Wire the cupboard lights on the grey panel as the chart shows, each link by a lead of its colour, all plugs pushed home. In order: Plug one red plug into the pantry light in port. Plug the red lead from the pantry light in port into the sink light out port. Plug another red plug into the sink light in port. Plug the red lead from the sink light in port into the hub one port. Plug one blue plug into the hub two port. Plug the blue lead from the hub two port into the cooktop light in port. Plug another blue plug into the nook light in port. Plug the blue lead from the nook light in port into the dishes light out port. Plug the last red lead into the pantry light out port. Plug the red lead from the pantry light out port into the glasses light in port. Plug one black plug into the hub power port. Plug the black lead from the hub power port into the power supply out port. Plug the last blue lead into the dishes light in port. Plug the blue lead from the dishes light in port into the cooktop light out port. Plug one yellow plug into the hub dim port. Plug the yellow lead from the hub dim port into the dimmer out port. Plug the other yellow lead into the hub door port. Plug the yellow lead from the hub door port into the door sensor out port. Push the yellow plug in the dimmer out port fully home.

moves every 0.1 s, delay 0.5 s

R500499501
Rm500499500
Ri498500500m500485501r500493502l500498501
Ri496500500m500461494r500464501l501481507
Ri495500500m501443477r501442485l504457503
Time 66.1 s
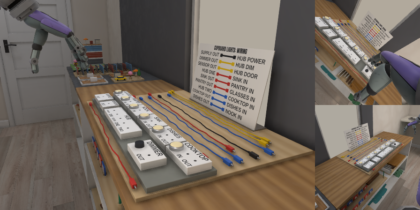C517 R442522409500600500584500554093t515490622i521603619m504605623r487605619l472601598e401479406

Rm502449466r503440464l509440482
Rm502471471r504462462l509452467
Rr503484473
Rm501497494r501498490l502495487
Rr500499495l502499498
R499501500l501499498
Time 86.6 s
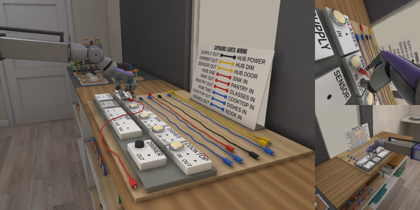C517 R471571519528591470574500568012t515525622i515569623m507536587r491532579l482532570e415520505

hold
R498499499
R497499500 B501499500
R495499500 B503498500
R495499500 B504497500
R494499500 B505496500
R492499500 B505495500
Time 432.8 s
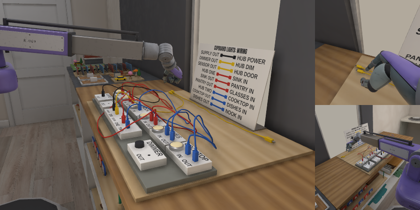C517 R520571576465579550589511544009t515528622i515567623m506536587r492531578l482532570e490529533

hold
R499499499
hold
hold
hold
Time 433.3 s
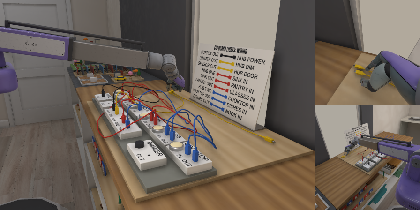C517 R522580579466579551589511543009t515528622i515567623m506536587r492531578l482532570e491535535

R499498499
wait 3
R499502500
R498505500
R498508500
R499508499
R499507499
R499506499
R499504500
R500502500
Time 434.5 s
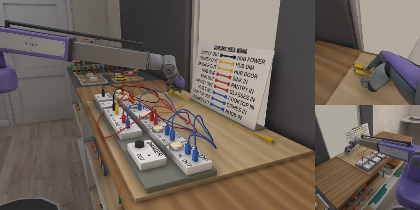C517 R522581579466579550589511543009t515528622i515567623m506536587r492531578l482532570e491536535

R502501501
R504501503
R506501505i499503500
R506501506
R503501507i499508501
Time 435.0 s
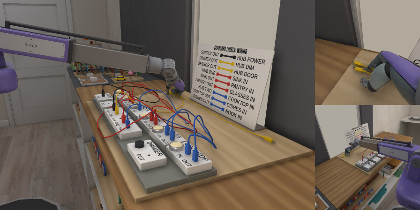C517 R522585579466579551590511543008t515528622i515566623m506536587r492531578l482532570e491539535

R498500507i499510501
R495500508i498511501
R494501509i498510501
R493501508i499509501
R493501506
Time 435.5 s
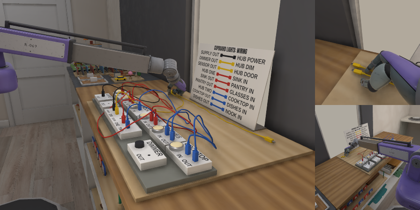C517 R525585581466579551590511543006t515528622i516561622m506536587r492531578l482532570e493540537

R495502505t500505500i500501500
R497502503t500506500i501495500
Rt500506500i501494500
Rt500505500
R497501501t500504500i501494499
